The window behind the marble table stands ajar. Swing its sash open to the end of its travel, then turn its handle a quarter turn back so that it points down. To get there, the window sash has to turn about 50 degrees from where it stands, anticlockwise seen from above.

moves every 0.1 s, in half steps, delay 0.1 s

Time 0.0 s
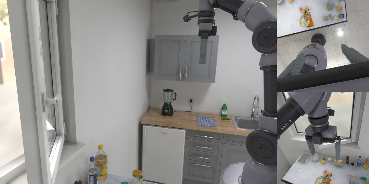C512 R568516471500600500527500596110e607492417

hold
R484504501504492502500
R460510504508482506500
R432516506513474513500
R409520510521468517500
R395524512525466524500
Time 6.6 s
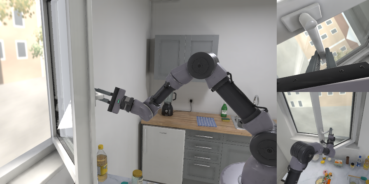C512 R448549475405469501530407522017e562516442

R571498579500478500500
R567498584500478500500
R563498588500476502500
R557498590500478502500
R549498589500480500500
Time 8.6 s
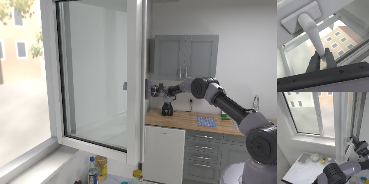C512 R481552519412478458504408540017e576544480

R512550497477498454500
R514548495477500454500
R518546495479498455500
R520546493477498454500
R525544491477498454500
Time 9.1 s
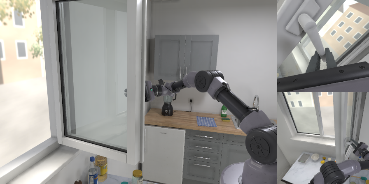C512 R483562518408502460475420554017e579536477

R527542490477498452500
R529538490479498455500
R531536488479498455500
R533534486477500454500
R537532486477500454500
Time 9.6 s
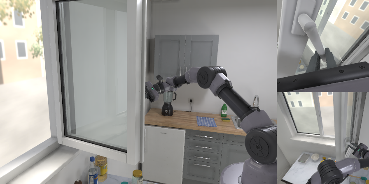C512 R488569516412523458453439564017e581532475

R539528484477500454500
R541526484479498455500
R541522482479498455500
R545520483477500454500
R545516481477500454500
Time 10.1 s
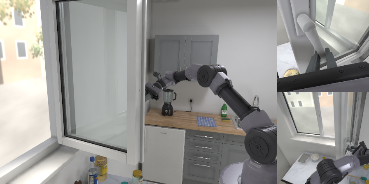C512 R495575513425546452436472572018e581530474

R547512481479500455500
R545508483478500459500
R543506483480500463500
R537502486484498469500
R533502488487498475500
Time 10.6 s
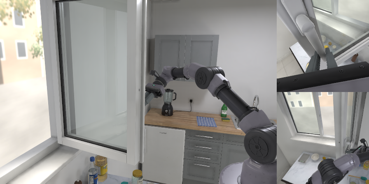C512 R503577509441558444433503574018e579533475

R527500492491500483500
hold
hold
R510500497500500502510
R500500502505500514514
